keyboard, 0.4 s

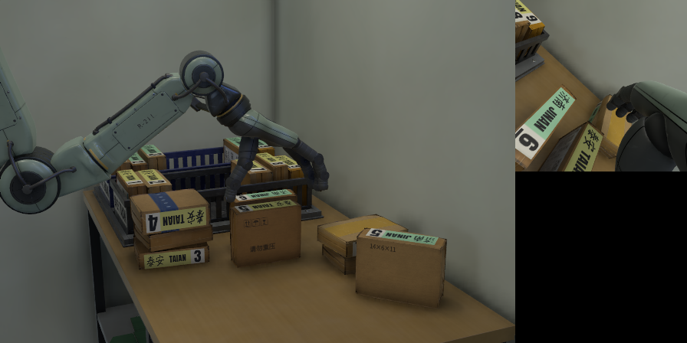R 25 390 1225, 7 99 -12, 93 -2 37, 115, tips 19 -28 138, 27 140 140, 5 141 140, -16 141 136. Base. Camera 521, 0 27 96, 100 1 0

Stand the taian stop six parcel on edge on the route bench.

> d87 r2 s14 i9 q3 j4 thumb -1 -6 -2 index 0 4 -3 middle 0 4 -4 ring 0 5 -4
